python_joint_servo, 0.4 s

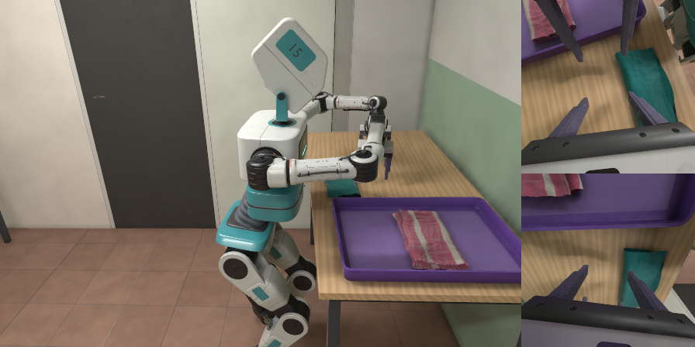R joints 93 -7 -83 78 -88 80 -4, 404 189 105, 1 31 -95, -100 2 0, 94. L joints 95 75 -85 109 -71 89 -56, 406 305 105, -1 -31 -95, -100 2 0, 94. Torso joints 269. Base. Camera 337 -1307 813, -24 87 -43, 97 24 -5
right.servo_j([1.620, -0.119, -1.440, 1.362, -1.530, 1.388, -0.070])
right.gripper.move(0.094)
left.servo_j([1.656, 1.307, -1.482, 1.898, -1.235, 1.552, -0.973])
left.gripper.move(0.094)
torso.move(0.269)
base.move(0.000, 0.000, 0.000)

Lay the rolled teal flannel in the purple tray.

right.servo_j([1.619, -0.122, -1.439, 1.355, -1.527, 1.389, -0.076])
left.servo_j([1.655, 1.307, -1.482, 1.896, -1.235, 1.551, -0.974])
base.move(-0.051, -0.003, 0.137)
